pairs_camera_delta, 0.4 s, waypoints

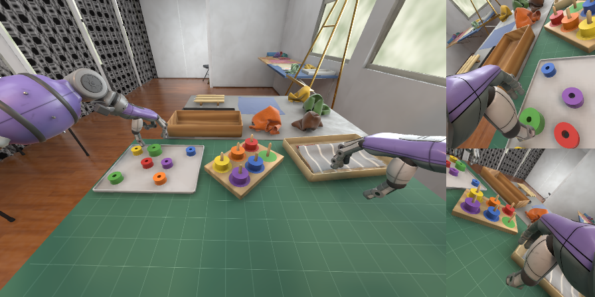R 275 61 314, -7 68 73, -36 -69 62, 60, tips 15 9 125, 21 84 125, 4 84 125, -13 85 122. L -247 -34 528, 0 79 61, -72 42 -55, 60, tips 15 -9 124, 24 -84 125, 6 -84 125, -10 -40 66. Base. Head 0 37. Camera 361, 0 -80 -60

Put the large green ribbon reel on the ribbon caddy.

R: position x=+0 y=+0 z=+0 thumb thumb_x=+0 thumb_y=+0 thumb_z=+0 index index_x=+0 index_y=+0 index_z=+0 middle middle_x=+0 middle_y=+0 middle_z=+0 ring ring_x=+0 ring_y=+0 ring_z=+0 | L: position x=-7 y=+35 z=+27 rotation rx=+0.0 ry=-0.1 rz=+0.0 thumb thumb_x=+0 thumb_y=+0 thumb_z=+0 index index_x=+0 index_y=+0 index_z=+0 middle middle_x=+0 middle_y=+0 middle_z=+0 ring ring_x=+0 ring_y=+0 ring_z=+0 | base forward=+0 left=+0 turn_left=+0.0 | head pan=+0.1 tilt=+0.0
